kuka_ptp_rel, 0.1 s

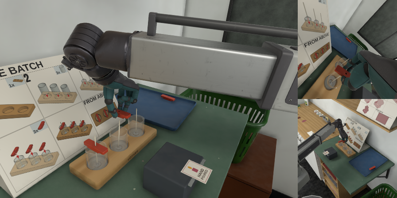R joints 2 93 210 -36 -105 104, 709 -133 143, -1 0 -100, -38 -93 0, 17, tips 14 30 122, 24 61 123, 7 62 123, -8 29 68, -17 30 60. Torso joints 709. Camera 544 349 426, 15 -89 -43, -98 -19 5

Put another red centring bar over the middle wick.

PTP_REL {A1 0.06, A2 -0.42, A3 -0.6, A4 0.27, A5 0.48, A6 0.31}
GRIP(1.1)
SET_little({little_x -0.1, little_y 0.8, little_z 0.9})
